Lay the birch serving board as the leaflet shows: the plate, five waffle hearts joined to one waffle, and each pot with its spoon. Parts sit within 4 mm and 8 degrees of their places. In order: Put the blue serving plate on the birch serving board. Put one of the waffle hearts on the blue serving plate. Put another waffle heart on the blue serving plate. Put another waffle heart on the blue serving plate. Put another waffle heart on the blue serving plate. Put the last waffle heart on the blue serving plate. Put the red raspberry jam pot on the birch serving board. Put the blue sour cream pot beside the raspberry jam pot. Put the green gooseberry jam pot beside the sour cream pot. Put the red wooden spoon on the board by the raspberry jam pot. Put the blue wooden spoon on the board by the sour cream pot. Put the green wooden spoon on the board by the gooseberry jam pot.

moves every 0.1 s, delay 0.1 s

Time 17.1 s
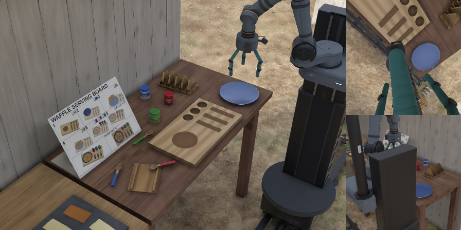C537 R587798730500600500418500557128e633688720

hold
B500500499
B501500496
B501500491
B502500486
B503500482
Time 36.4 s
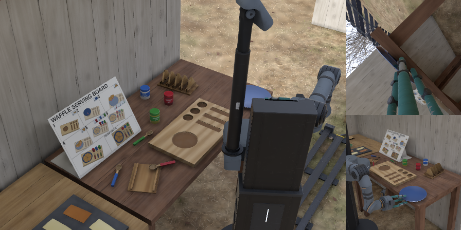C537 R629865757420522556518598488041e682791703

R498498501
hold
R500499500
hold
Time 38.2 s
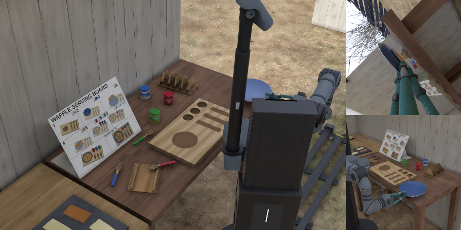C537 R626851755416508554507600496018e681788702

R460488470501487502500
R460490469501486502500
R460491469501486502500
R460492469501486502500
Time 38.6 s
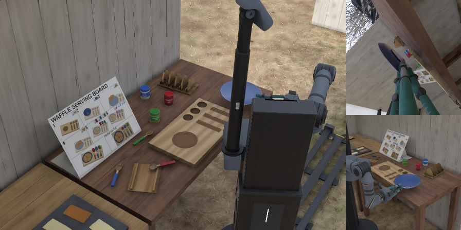C537 R609847742408508537507600497018e673783705

R459492468501486502500
R460493468500486502500e474496506
R460494468500486502500
R460493469501487502500
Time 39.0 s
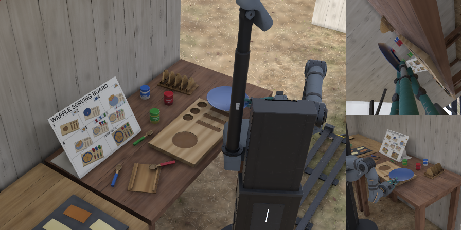C537 R591845728402508518508600498018e662780708

R460494469500487502500
R460495469500486501500
R460495468500486502500
R461495468500486502500
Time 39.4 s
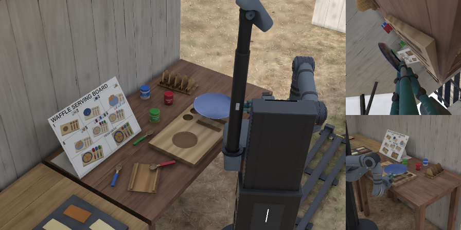C537 R574842715400508498508600500018e648778712

R461495468500486502500
R461496469500486502500
R461497469500487502500
R461498469500487501500
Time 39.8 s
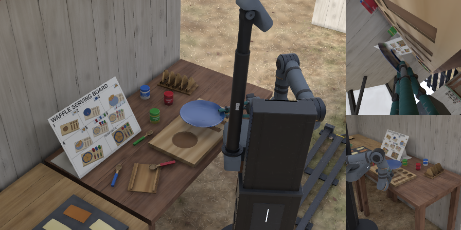C537 R557841701403508478507600502018e630777714

R462499469500487501500
R464500471499488502500
R470500476499490502500
R479501482499492501500
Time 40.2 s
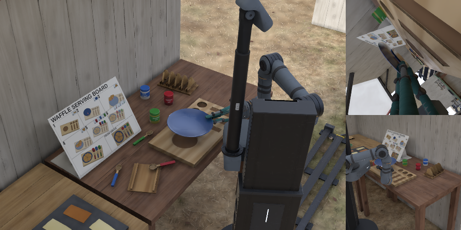C537 R541842689408508461507600503019e612777714

R489500491
hold
hold
R501498500499500503500
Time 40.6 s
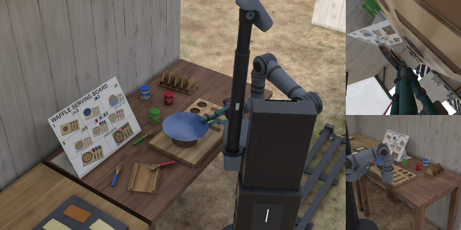C537 R539842687410508458508600503019e608777713

hold
hold
hold
hold
R499510500501500498500
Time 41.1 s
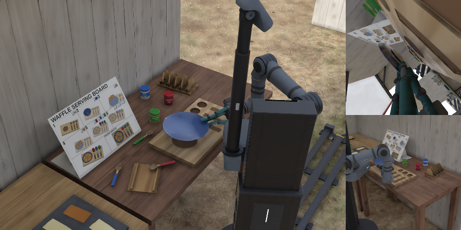C537 R539842687410507458506600503019e608778713

R499520500503500494500
R499522499504500492500
R499519500503500492500
R500516499503500492500
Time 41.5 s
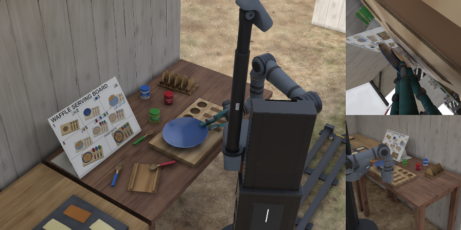C537 R538851686411521459519598509019e606777713

R500513500503500493500
R501507500
R500503500502500497511
R500498499504500492500
